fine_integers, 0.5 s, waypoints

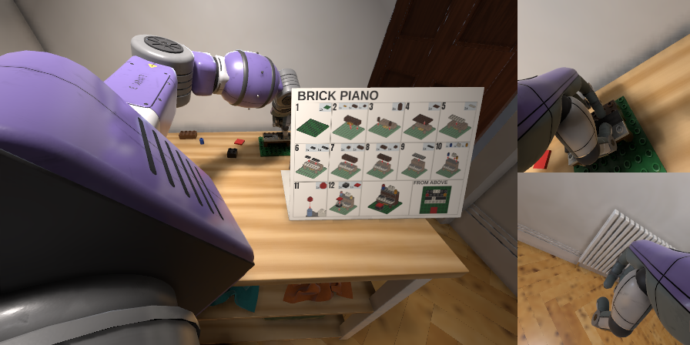R 454 -491 326, 0 0 -100, 76 -65 0, 7, tips 17 31 107, 18 63 108, 6 44 74, -10 40 66. L 563 573 45, 4 -2 -100, -45 -89 0, 4, tips 19 -33 107, 19 -59 109, 6 -45 63, -10 -43 56. Base. Head 60 40. Camera 171 73 394, 38 66 -64, 87 -50 0
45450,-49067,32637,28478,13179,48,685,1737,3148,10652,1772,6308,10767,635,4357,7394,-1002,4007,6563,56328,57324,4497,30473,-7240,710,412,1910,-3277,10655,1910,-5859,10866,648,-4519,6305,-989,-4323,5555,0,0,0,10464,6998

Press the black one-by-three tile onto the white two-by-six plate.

45427,-49067,32656,28475,13178,50,649,1741,3226,10646,1761,6286,10754,631,4371,7419,-1002,4029,6540,56274,57601,3907,30143,-7862,1786,0,1890,-4062,10246,1942,-4969,10404,650,-4528,6307,-987,-4327,5548,0,1,0,10461,6998
